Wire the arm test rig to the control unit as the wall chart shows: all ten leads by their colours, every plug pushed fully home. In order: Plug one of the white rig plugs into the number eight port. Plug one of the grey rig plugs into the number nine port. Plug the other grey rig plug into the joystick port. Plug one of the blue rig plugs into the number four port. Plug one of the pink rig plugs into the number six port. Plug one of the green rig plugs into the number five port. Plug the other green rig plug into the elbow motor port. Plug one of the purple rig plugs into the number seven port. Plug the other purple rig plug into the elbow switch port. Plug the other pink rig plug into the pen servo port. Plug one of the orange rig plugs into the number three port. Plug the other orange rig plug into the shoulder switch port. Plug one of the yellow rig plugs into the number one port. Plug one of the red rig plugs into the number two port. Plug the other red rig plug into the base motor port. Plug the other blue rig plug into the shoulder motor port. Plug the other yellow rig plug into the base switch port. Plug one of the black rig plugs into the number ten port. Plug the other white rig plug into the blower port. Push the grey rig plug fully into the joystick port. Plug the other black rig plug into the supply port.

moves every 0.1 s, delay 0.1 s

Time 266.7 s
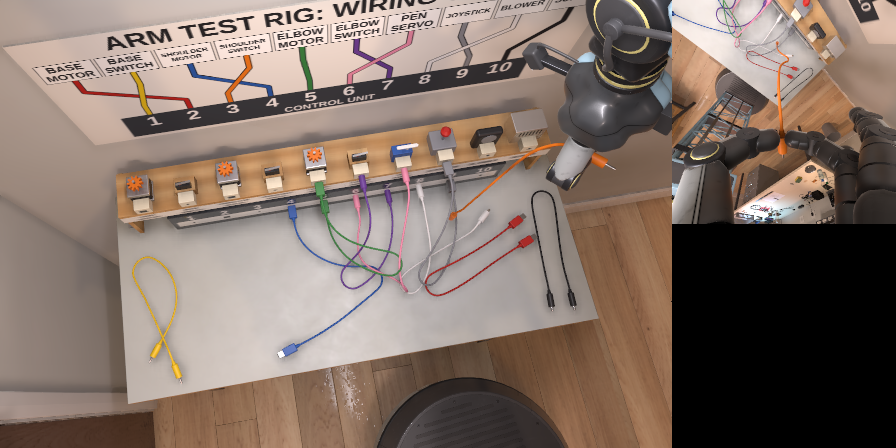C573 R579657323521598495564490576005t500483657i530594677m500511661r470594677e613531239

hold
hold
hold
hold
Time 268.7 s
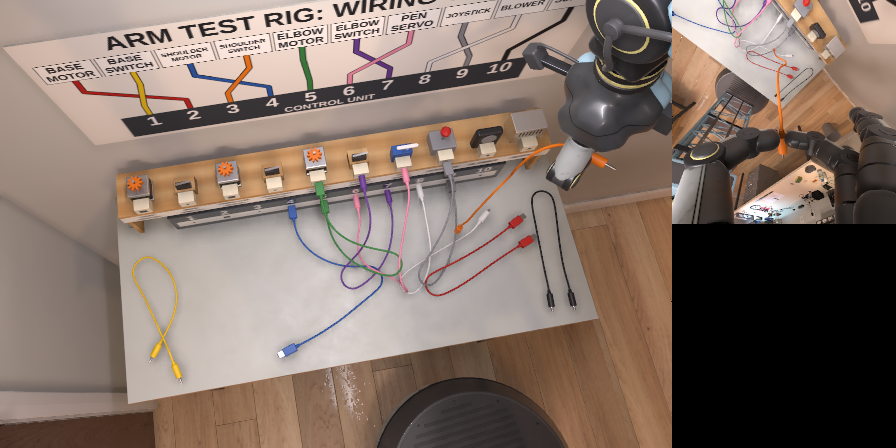C573 R579657323521598495564490576005t500483657i530594677m500511661r470594677e613531239

hold
hold
hold
hold
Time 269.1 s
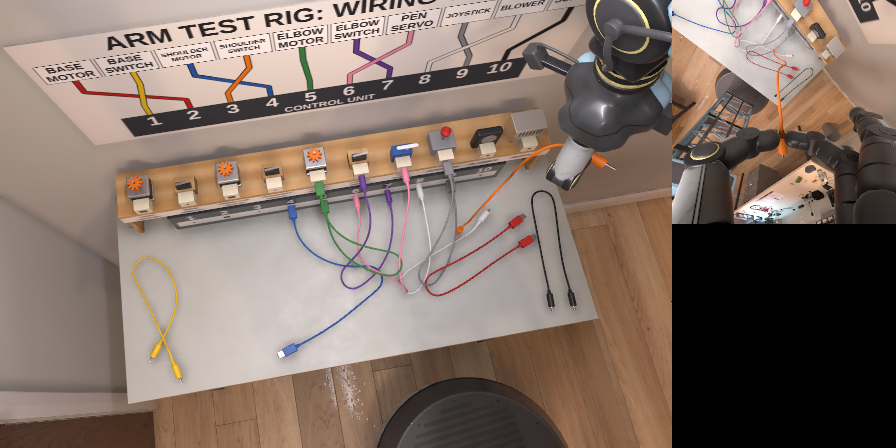C573 R579657323521598495564490576005t500483657i530594677m500511661r470594677e613531239

hold
hold
hold
hold
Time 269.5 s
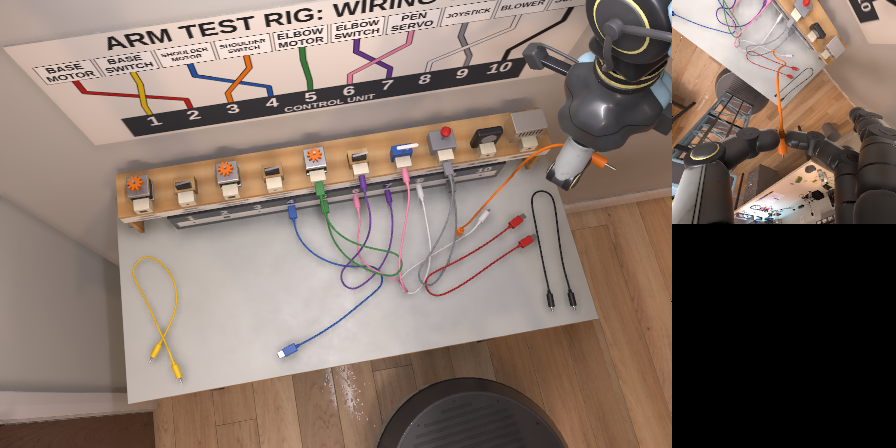C573 R579657323521598495564490576005t500483657i530594677m500511661r470594677e613531239

hold
hold
hold
hold
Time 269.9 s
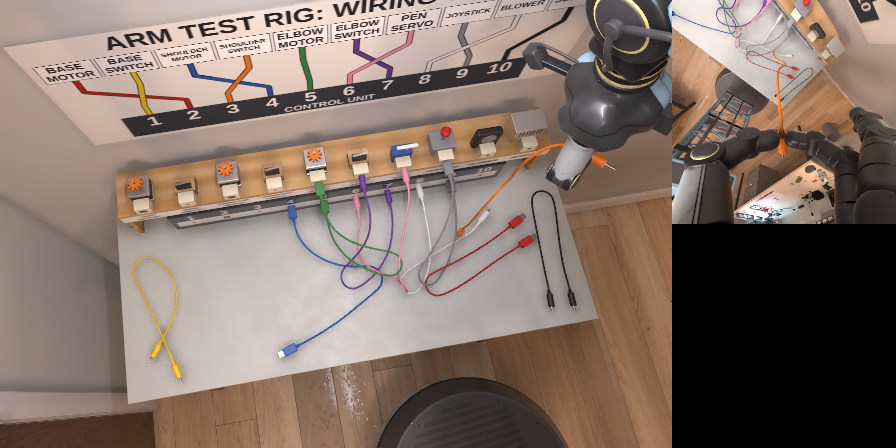C573 R579657323521598495564490576005t500483657i530594677m500511661r470594677e613531239

hold
hold
hold
R498495489500495500500
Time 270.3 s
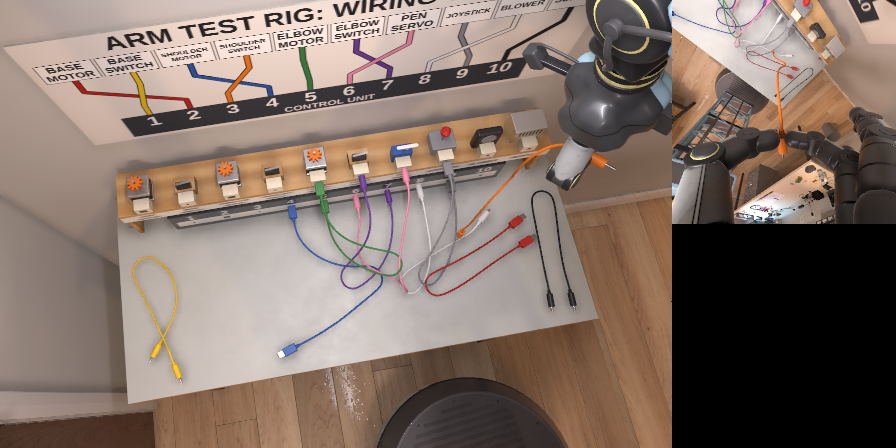C573 R579657323521598495564490576005t500483657i530594677m500511661r470594677e613531239

R494490477500491500500
R487485467501486500500t500507496i500501499m500489493r500501499
R480485464500482500500t500508495m500486491
R476489472500482500500t500510494m500484490
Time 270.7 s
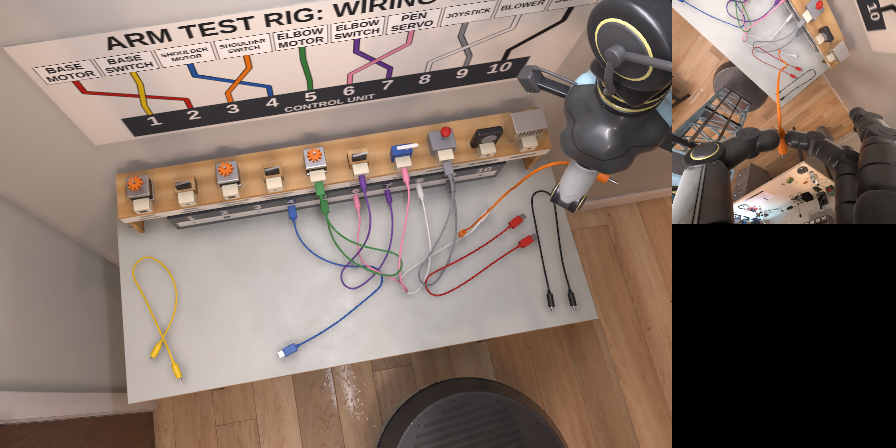C573 R577653315521598499554489584005t500483657i530594677m500511661r470594677e608527227

R475493483499484500500t500511493m500482488
R475496490499485500500t500513493m500480487
R473497491499485500500t500513492m500479486
R461497490500480500500t500514492m500477486e499500501
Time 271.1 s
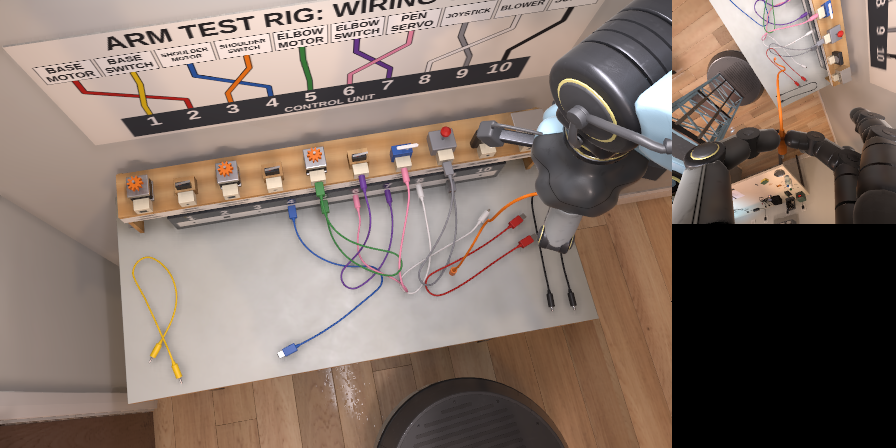C573 R566650306522598504530489595004t500483657i530595676m500511660r470595676e600525215

R447497491500474501500e505501512
R443498493500471501500t500513493i500499501m500479487r500499501e511503525
R443499493500471500500t500514492m500478485e512506534
R444499493500472501500e509508540
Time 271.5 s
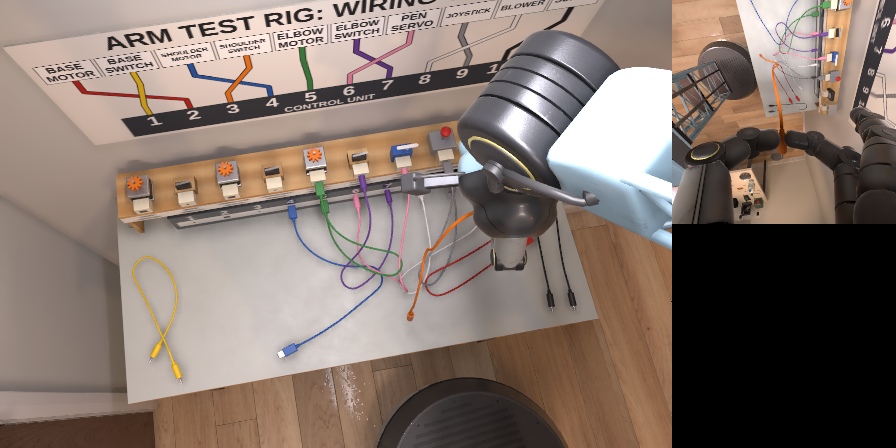C573 R545648302519597512494489599004t500483657i530595676m500510661r470595676e602525220

R441500493499472501500e504511544
R443502494499474501500
R447503496500478501500
R450503497500480501500
